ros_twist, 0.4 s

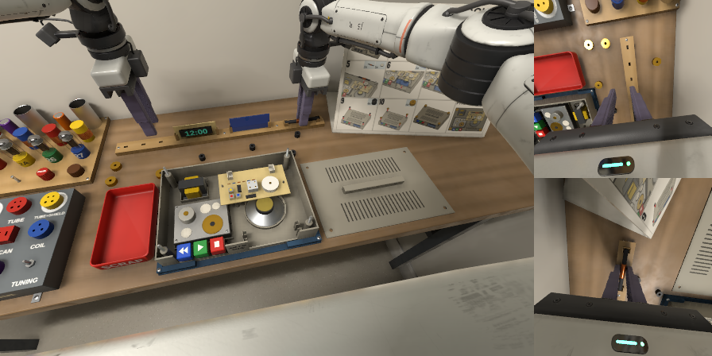R 629 -199 26, 0 0 -100, -100 -3 0, 15. L 591 185 97, 0 0 -100, 100 2 0, 33. Base. Head -10 55. Camera 141 -12 465, 56 -10 -82, -17 -99 0

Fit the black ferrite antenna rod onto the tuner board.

right_twist: {linear: {x: 0.000, y: 0.000, z: 0.014}, angular: {x: 0.00, y: 0.00, z: 0.00}}
right_gripper: {position: 0.000}
left_twist: {linear: {x: 0.000, y: 0.000, z: 0.000}, angular: {x: 0.00, y: 0.00, z: 0.00}}
left_gripper: {position: 0.033}
cmd_vel: {linear: {x: 0.000, y: 0.000}, angular: {z: 0.000}}
head: {pan: 0.00, tilt: 0.00}
